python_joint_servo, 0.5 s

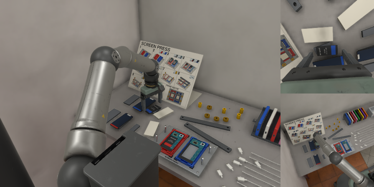R joints 55 60 -27 69 28 57 110, 266 -611 43, 0 0 -100, 27 96 0, 98. Torso joints 525. Camera -318 177 757, 54 -64 -55, -79 -62 -5
arm.servo_j([0.962, 1.051, -0.472, 1.208, 0.492, 0.994, 1.924])
arm.gripper.move(0.098)
torso.move(0.525)

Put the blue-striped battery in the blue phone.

arm.servo_j([0.968, 1.085, -0.463, 1.199, 0.502, 0.968, 1.919])
